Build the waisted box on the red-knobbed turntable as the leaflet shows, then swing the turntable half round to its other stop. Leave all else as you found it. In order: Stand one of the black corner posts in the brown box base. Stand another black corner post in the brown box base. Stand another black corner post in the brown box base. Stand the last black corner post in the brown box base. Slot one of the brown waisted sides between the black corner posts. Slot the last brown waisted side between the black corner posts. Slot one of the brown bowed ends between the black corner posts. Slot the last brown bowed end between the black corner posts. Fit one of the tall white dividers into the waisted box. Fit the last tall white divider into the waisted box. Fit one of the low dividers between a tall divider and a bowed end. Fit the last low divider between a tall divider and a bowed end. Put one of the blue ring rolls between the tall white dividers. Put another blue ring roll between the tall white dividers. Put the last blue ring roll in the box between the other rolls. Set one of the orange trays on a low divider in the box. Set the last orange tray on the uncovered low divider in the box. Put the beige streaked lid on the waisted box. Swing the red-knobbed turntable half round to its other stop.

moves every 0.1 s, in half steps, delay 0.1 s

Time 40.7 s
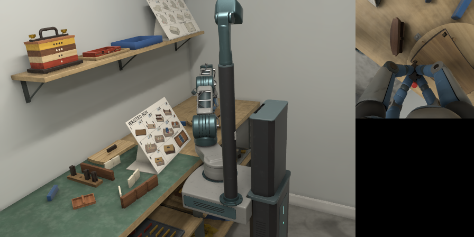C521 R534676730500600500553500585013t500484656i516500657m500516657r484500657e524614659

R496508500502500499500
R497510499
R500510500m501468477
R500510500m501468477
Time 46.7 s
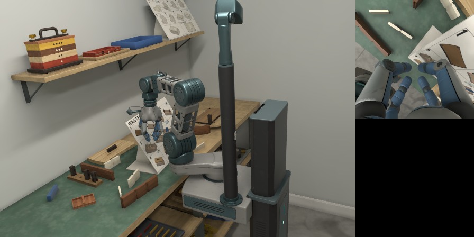C521 R448656599491600504553502585028t500477658i523500657m500523657r477500657e502588544

R397506427499500505500
R387512445
R380516468500500504500
R376520489500500504500
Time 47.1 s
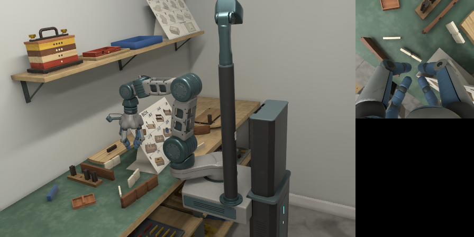C521 R425658587489599504553503585028t500477658i523500657m500523657r477500657e494584550

R375524511
R378528530499498505500
R381528547500498507500
R383528555
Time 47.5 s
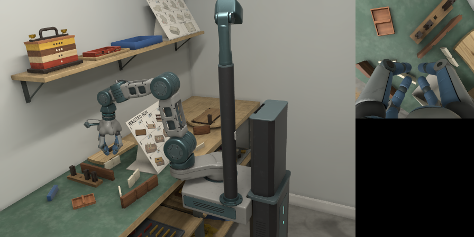C521 R399664591488599503552504585028t500477658i523500657m500523657r477500657e472585562

R384528556501500506500
R384530556
R384530556
R389530556500500504500
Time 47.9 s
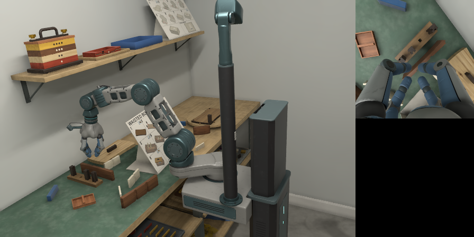C521 R375670601486599504552504585028t500477658i523500657m500523657r477500657e451595574

R397528554
R413522546501498506500
R436516537
R457510526
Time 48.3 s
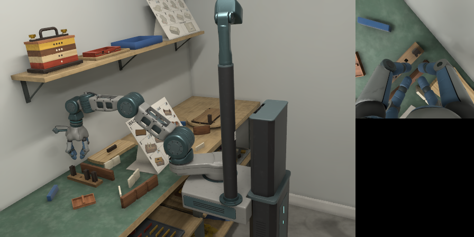C521 R356675609484599504552505585028t500477658i523500657m500523657r477500657e435611584

R480504517
hold
hold
hold
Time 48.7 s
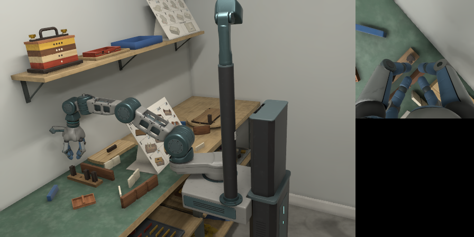C521 R354675611483599504552505585028t500477658i523500657m500523657r477500657e433615586

hold
hold
R490512495
R481526488
R475540485
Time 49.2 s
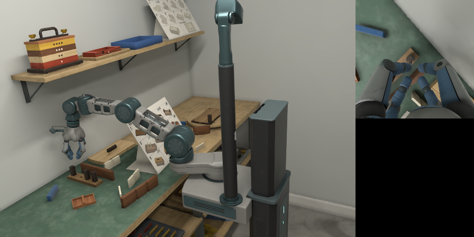C521 R352677611483599504552505585028t500477658i523500657m500523657r477500657e431617586

R476544487
R485542491500498500500
R493538497
R500532500
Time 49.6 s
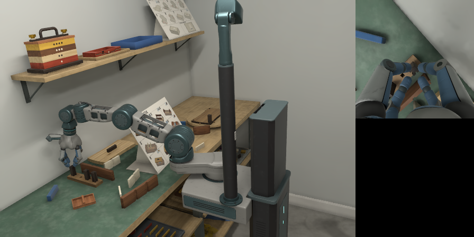C521 R348686608484599504551505586028t500477658i523500657m500523657r477500657e428623586

R501526502
R500514500
hold
R500500500
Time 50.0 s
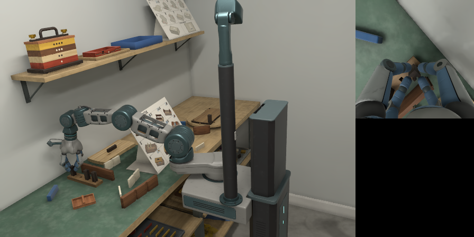C521 R348690608484599504551505586028t500477658i523500657m500523657r477500657e428623585

Rt500506499i496500500m500495500r504500500
Rt500506499
Rt500505500i496500500
Rt500504500i496500500m500495500r504500500
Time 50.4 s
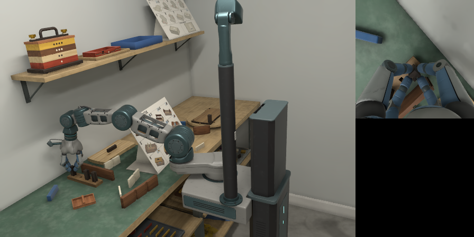C521 R348690608483599504551505586019t500482657i520500657m500520657r480500657e428623585

Rt500499500i496500500m500498500r504500500
Ri495500500m500500499r504500500
Rt500512494i484500491m500483491r515500492
Rt500524487i468500478m500467478r531500479
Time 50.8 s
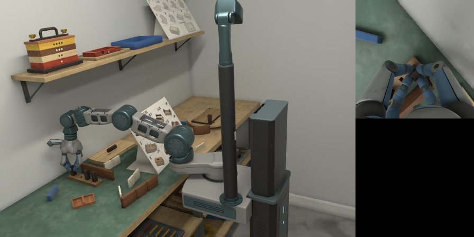C521 R348690608483599504551505586016t500483657i517500658m500518657r482500658e428623585

Rt500530480i458500465m500457466r542500465
hold
Rr540500467
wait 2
R500484500
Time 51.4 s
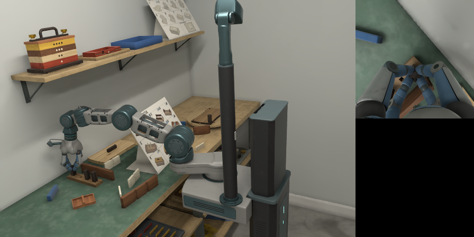C521 R348690608484599504551505586013t500485656i516500657m500516656r484500656e428623585

R504468500
R527448495499500498500
R557438489499500494500
R581432479500500493500e557410463
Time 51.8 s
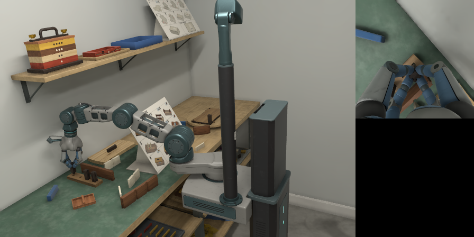C521 R352683608484599504551505586013t500485656i516500657m500516656r484500656e433614584

R594438470499500491500e568414454
R602448456498500489500
R604460451498498489500
R604472444499498491500
